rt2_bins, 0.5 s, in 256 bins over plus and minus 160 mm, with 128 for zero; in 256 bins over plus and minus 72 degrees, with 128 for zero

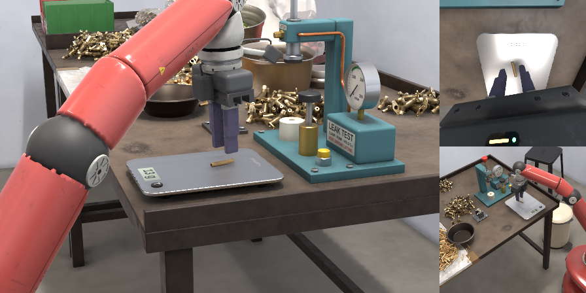R 530 256 815, 5 1 -100, 23 -97 0, 28. Camera 192 -803 1145, 28 91 -29, 95 -30 -1

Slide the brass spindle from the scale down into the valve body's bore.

0 129 129 111 128 128 128 213
